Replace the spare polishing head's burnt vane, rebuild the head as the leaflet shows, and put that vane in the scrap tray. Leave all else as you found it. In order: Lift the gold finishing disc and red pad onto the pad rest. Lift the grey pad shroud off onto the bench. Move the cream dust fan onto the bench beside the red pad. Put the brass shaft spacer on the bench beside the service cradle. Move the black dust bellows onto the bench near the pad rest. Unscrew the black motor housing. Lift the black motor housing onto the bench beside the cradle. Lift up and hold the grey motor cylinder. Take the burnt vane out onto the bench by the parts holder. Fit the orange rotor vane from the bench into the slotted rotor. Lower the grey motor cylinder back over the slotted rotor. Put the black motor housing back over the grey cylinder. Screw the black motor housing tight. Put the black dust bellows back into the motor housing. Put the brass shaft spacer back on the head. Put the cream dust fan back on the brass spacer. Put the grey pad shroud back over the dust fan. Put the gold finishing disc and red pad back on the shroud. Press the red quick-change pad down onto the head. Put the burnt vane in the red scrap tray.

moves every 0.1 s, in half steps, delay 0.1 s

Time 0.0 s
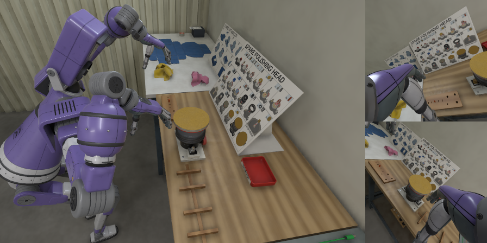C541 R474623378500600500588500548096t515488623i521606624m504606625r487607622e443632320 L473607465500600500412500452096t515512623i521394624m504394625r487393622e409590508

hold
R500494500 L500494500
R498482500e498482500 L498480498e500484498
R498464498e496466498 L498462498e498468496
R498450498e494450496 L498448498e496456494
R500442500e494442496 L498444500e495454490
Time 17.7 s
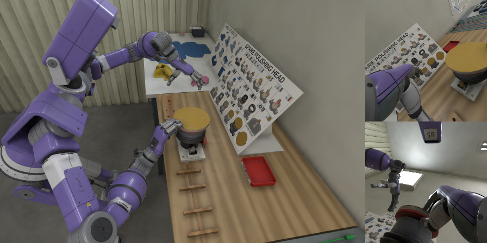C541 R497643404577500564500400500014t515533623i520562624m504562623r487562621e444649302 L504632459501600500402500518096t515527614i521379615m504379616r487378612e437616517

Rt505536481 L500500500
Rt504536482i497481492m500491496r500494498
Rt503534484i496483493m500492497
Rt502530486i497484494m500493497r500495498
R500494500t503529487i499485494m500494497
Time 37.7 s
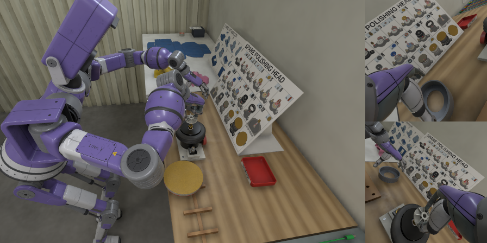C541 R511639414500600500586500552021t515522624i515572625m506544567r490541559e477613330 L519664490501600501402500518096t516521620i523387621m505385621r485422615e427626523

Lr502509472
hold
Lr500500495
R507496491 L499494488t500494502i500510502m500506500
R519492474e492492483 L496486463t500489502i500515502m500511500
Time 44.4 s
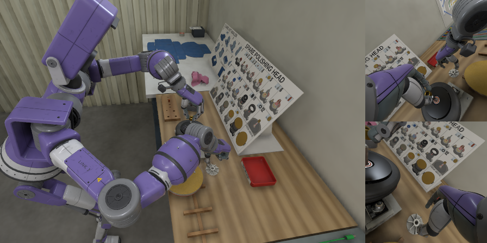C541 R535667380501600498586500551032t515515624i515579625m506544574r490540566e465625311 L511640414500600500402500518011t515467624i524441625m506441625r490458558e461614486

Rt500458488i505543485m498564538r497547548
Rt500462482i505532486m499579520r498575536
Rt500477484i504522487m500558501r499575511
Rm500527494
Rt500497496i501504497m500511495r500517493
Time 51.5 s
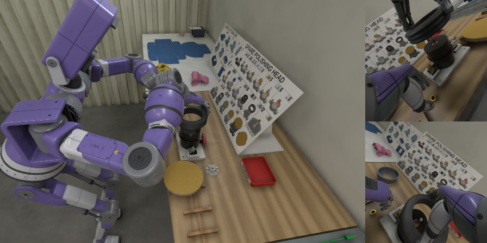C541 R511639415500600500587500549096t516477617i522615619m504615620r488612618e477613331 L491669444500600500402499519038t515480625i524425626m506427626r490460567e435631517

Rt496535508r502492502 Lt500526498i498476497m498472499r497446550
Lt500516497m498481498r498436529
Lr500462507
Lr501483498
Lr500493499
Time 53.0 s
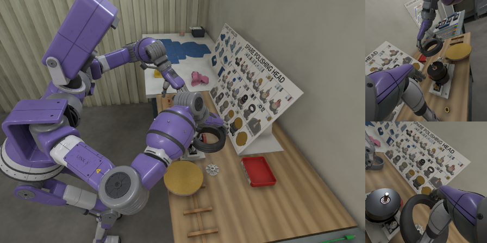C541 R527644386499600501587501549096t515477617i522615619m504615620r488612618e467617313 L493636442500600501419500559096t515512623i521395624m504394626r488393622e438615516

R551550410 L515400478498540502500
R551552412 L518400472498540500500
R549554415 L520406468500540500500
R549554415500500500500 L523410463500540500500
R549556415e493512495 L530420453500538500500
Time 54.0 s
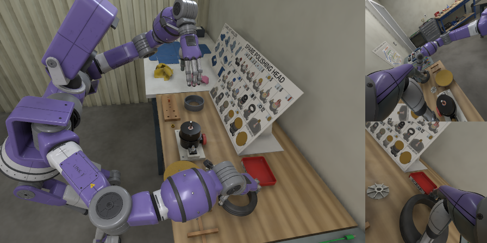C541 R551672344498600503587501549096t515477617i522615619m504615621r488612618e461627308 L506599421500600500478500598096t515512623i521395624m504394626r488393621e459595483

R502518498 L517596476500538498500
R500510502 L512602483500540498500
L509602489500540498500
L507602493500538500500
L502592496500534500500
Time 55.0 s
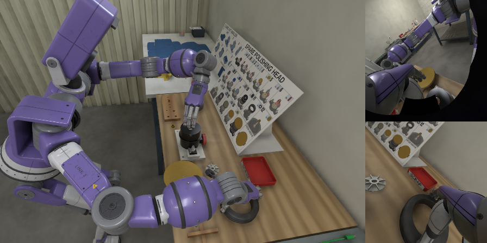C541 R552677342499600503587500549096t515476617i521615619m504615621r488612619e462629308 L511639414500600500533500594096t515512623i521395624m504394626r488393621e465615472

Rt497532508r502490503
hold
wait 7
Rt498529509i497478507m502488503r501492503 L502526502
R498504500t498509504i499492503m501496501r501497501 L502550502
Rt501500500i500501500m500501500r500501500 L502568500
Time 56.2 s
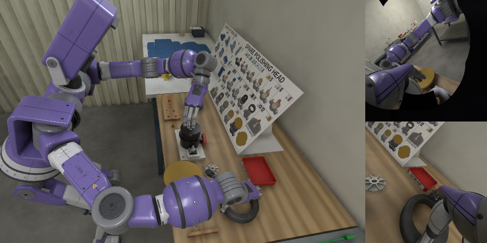C541 R552677342499600503587500549096t515476617i521615619m504615621r488612619e462629308 L511640414500600500534500594096t515512623i521395624m504394626r488393621e465616472

Rt500501500i500501499m500502499r500502499 L502566500498500500500
Rt500499499i500501499m500502498r500502499 L502556500
R500500502t499498498i499500499m500501498r500502498 L500540500
R502484502t501495496i499504496m500505496r500504496 L500522500
R502466500t496491491i499510491m500510492r500509492 L500510500t500492502i500502501m500503500r500503500
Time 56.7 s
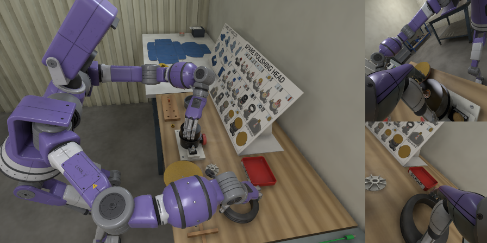C541 R552677342498600503587501549096t515473616i522619617m504618619r488616617e462629308 L511655414500600499534500594096t515512623i521395624m504394626r488393621e464625474

R500456500t499491490i500510491m500510492 Lt500490502i500508501m500508500r500509500
R500462500t500496495i500506495r500510493 Lt500491501i500511501m500511500r500512500
R500476500t502500500i500501499 Lt500495500i500505500m500510500r500505500
R500488500r500504497 Lt500502500i500504500m500504500r500505500
Lt500493501i500504501r500505500
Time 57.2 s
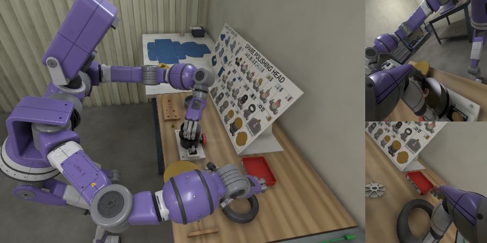C541 R552669342498600503587500549096t515464607i521629608m504629610r488628607e462626308 L511657414500600499534500594084t515503624i521404625m504404626r488404622e464626474

R500498498 L500500500t501475501i499513501m500505500
Lt502459498i499521501m500510500
Lt502457496i499524500m500512499
Lt502461496r500501500
R500500500 Lt502464497i499523500
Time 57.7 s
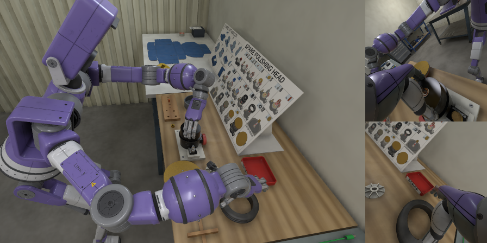C541 R552668342498600503587500549096t515465608i521628608m504629610r488629606e462626308 L511657414500600499534500594080t515500625i521405626m504405625r488409622e464626474

Lt502466498i499522500m501511499
Lt502469499i499520501m501510500
Lt502471499i499519501m500509500
Lt501472500i499518501
L498500498500492500500t501473500m500508500
L500500498502454500500i499517501e484508546
L500500500502410500500
L500500500500390500500t508470499i497518500m500509499
L500500500500384500500t512469499i496519500
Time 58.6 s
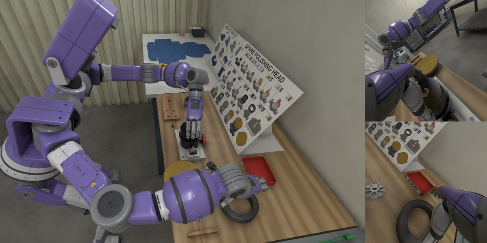C541 R552668342498600503587500549096t515465608i521628608m504629610r488629606e462626308 L511657414500600501504499600080t508500624i524406626m504405625r488409622e461628482

L500500500500386500500e477508543
L498500498500386500500t507473500i497519501m501509500
L498500498500384500500t505475500i498517501m501508500
L498500498500384500500t504477500i498516501m501507500
L500500498500382502500t503478500
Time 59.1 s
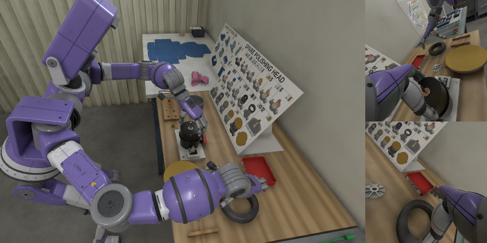C541 R552668342498600503587500549096t515465608i521628608m504629610r488629606e462626308 L511657414500600500413500549080t516500625i521404625m503405625r488409622e457629491

L500500496500380502500m502507500e536480424
L500500496502382500500t502479500e536452418
L500500498504380500500i499515501m502506500e533424413
L500500498504382502500t504480500e526412406
L500500498502380502500t504483501i499513501m501505500e519414394
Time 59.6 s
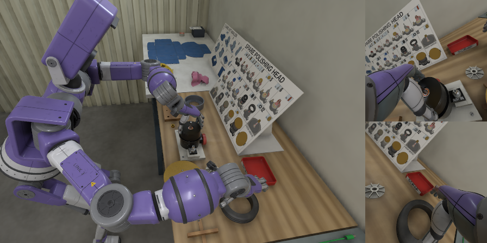C541 R552668342498600503587500549096t515465608i521628608m504629610r488629606e462626308 L511657414500600499414500449080t514500625i521405625m503405625r488409622e464620475

L502500500502380502500t501493501i499505501m500502500e507428396
L502500500502384502500t500501500i500499500m500499500e499442395
L500498500502420502500r500499500e497466423
L500498500502462502500t501501500i500498500m500498500r500497500
Lt501501500i500498500m500498500r500496500
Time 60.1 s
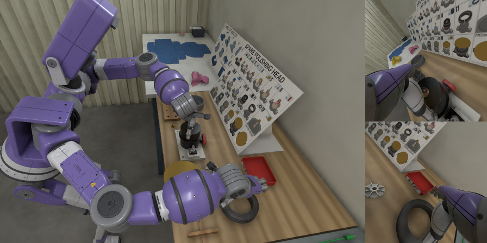C541 R552669342498600503587500549096t515465608i521628608m504629610r488629606e462626308 L511657413500600500484500401084t513502624i522403625m503404625r488409622e466604451

L500498502500498500500t501504500i500496500m500495500r500494500
Lt502510498i500493499m501490500r500489500
Lt502510498m501492500
Lt501506499i499496499r500492500
L500500500500530500500t501501500r500496500
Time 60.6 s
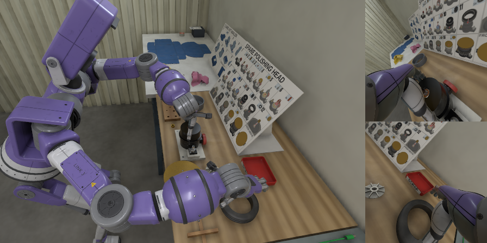C541 R552668342498600503587500549096t515465608i521628608m504629610r488629606e462626308 L511656414500600500485500401096t515513623i522395624m504394625r488397622e466604450

L500500500500574500500r500497500e497476560
L500500502500606500500e488448583
L498500502500616500500
L498502500500618502500
L500500500498616502500
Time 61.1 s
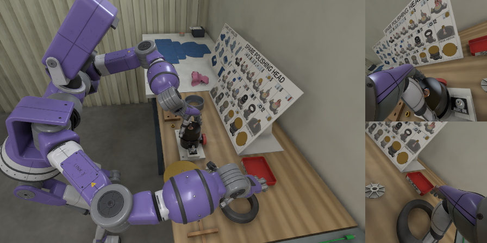C541 R552668342498600503587500549096t515465608i521628608m504629610r488629606e462626308 L511657414500600500422500438096t515512623i521394624m504394625r488393622e464596464

L500498500498616500500
L500498500498618500500e467518601
L500500500498614500500
L500500500498604500500e474522561
L502500502498598500500
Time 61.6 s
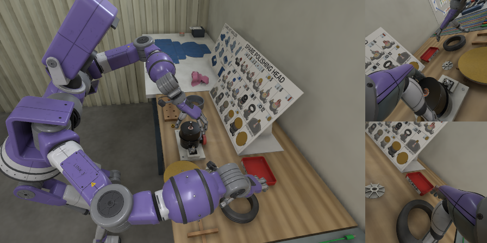C541 R552668342498600503587500549096t515465608i521628608m504629610r488629606e462626308 L511656413500600501406500534096t515512623i521394624m504394625r488393622e458600489

L502500502498594500500
L504500500498588502500
L504500499498592502500e511566491
L502500500498598500500e524574467
L500502500498606500500t500490501i500504501m500505500r500505500
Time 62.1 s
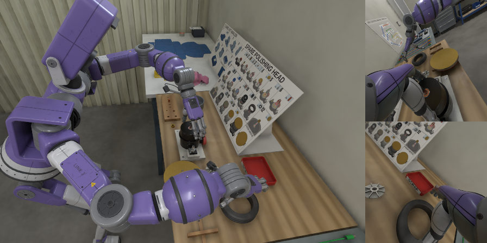C541 R552668342498600503587500549096t515465608i521628608m504629610r488629606e462626308 L511656414500600501453499588096t515512623i521394624m504394625r488393622e456610494

L500502500500612500500i500510501m500510500r500510500
L500500498500600500500t499491501m500512500r500512500
L500500498500560500500t499495500i500506500m500505500r500504500
Lt499495500i500501500r500505500
Lt500484501i500506501m500502500r500504500
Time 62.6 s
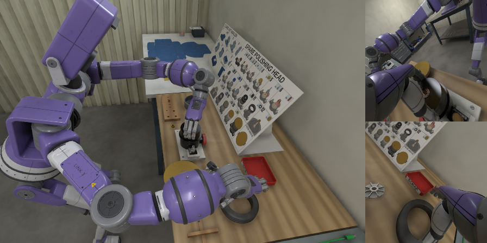C541 R552668342498600503587500549096t515465608i521628608m504629610r488629606e462626308 L511656413500600499533501594084t516503624i521404625m504404625r488404622e464618477

Lt500476501i500512502m501506500
Lt500478501m501507500
Lt500482501i500511502
L498500498500484500500m500506500
L500500500502440500500t500480500i500511501e478496562
L500502500502404500500t501476500i499512501m500506500
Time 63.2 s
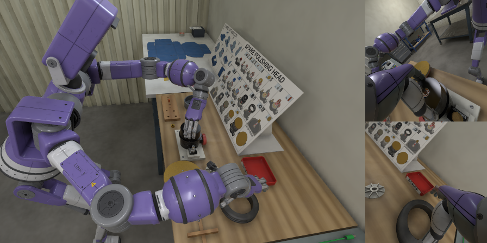C541 R552668342498600503587500549096t515465608i521628608m504629610r488629606e462626308 L511656414500600499530501595081t515501624i521405626m504405625r488408622e463618478

L500500500500394500500
L500500500500396500500t502477500e468462561
L500500500500398500500t503478500i499512501
L500502500500404500500
L500502500500404500500t502480500
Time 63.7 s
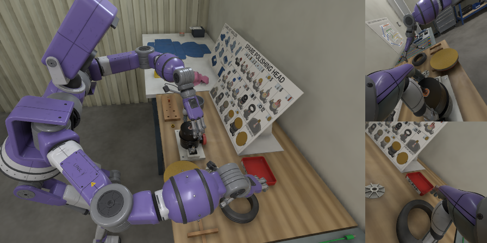C541 R552668342498600503587500549096t515465608i521628608m504629610r488629606e462626308 L511656414500600500446500584081t515500624i521404626m504404625r488408622e456611495

L500502500500400502500i499511501
L500502498500396502500t502482500
L502502498502388502500m500506500
L502502500502384502500t502483501
L502502500502382502500t502484501i499510501e534488403
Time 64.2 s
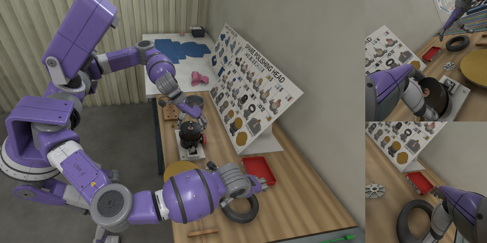C541 R552668342498600503587500549096t515465608i521628608m504629610r488629606e462626308 L511656414500600499401500511081t515500624i521404625m504404625r488408622e459604488

L500500500502382502500t502484501i499509501m500505501
Re502500500 L500502500504380502500e522484386
L500502500502380502500t501489501i500505501m500503500e513472381
L500500500502378502500t500498500i500501500m500501499
L500500500502394502500t500501500i500499500m500499499r500499500e503516408
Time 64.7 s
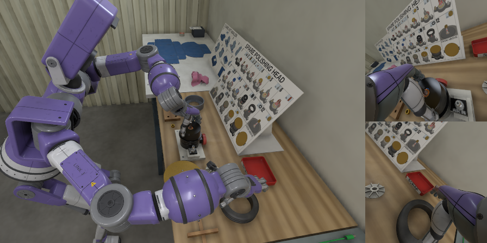C541 R552668342498600503587500549096t515465608i521628608m504629610r488629606e462626308 L512656413501600499440500420081t515501624i521404625m503405625r488408622e465600462

L498502502500436504500t501501500i500499500m500498500r500498500
L498500500500476502500t501501500i500498500m500498500r500497500
Lt501502500i500497500m500497500r500497500
L498500500t501507500i500495500m500494500r500491500
Lt500509499i500493499m501491500r500489500
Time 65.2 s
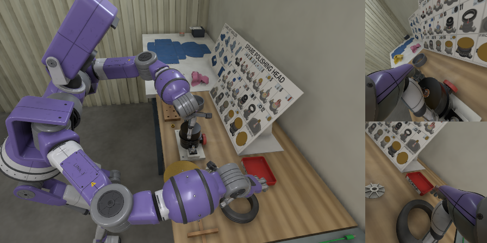C541 R552668342498600503587500549096t515465608i521628608m504629610r488629606e462626308 L511656414500600500486500401087t515504624i521401625m503402625r488405622e465602450

Lr500490500
L500500500500510500500
L502500500500552500500
L502500500500592500500e495472572
L500500502500614500500
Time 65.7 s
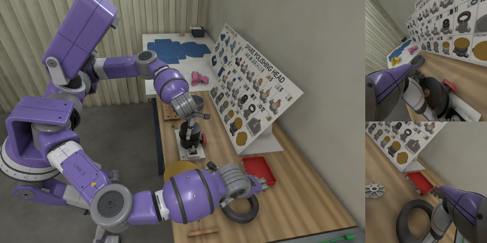C541 R552668342498600503587500549096t515465608i521628608m504629610r488629606e462626308 L512656413500600500472500404096t515513623i521395624m504393625r488393622e466601453

L498498502498616500500e484476601
L498500500498616500500
L500500500498616500500e473500603
L500500500498616500500m500501500
L500498500498614500500e469518587
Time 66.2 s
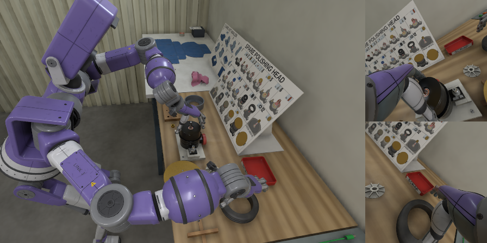C541 R552668342498600503587500549096t515465608i521628608m504629610r488629606e462626308 L511656414500600500406500465096t515513623i521395624m504393625r488393622e461597478

L500500500498610500500
L502498500498602500500e476512551
L504500502498594500500
L504498500498590500500
L502500500498592502500
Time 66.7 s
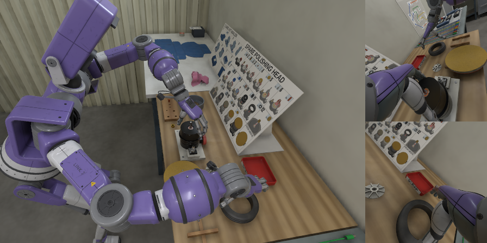C541 R552668342498600503587500549096t515465608i521628608m504629610r488629606e462625308 L511656414500600501418500557096t515513623i521395624m504394625r488393622e455601494

L502498498498596502500e519578480
L502500500498600500500t500498501i500501501m500503501r500502500
L502504500500606500500t500493502i500507501m500509501r500508500
L500500500500608500500t500488501i500512501m500513500r500512500
L498500498498580500500t500488501i500507501r500511500
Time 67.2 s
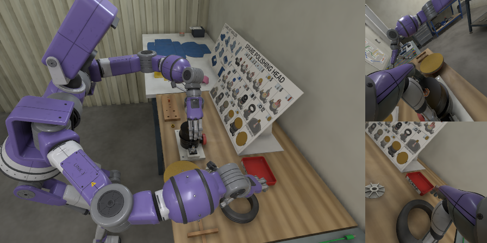C541 R552668342498600503587500549096t515465608i521628608m504629610r488629606e462626308 L512656414500600500498500600096t515511623i521397625m504397626r488396622e460616487

L498500498500538500500t500499500i500502500m500504500r500504500
Lt499485504i500505501m500502500r500503500
Lt499467504i500517501m500507500
Lt500452498i499527500m500513499
Lt500455498i499527500m501515499
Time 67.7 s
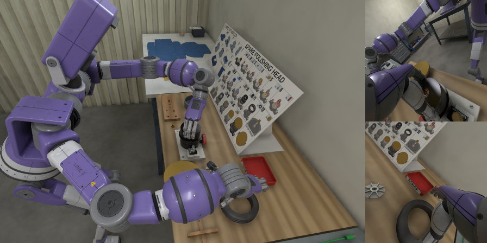C541 R552668342498600503587500549096t515465608i521628608m504629610r488629606e462626308 L511656414500600499534501594084t516504625i521404626m504404625r488406622e464617477

L500500498500496500500t501455496i499529499m501517499r500503500
L502500498502462500500
L502500498504418500500t501456496e473488575
L500500498502396498500t501457496
L500500500500396498500
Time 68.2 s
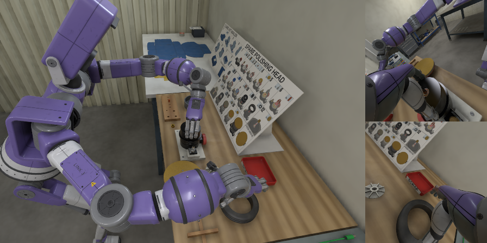C541 R552668342498600503587500549096t515465608i521628608m504629610r488629606e462626308 L511656414499600500507500600080t515500626i522405626m504405625r488409622e461617484

L500500500502402500500t501458496i498528499r500506500
L502500500502404502500e483446524
L502500500502406502500t501459497m500516499
Re498502500 L500500500502402502500t501460497i499526499r500502500e504464484
L502500500502398502500t501461498i499526500m501515499
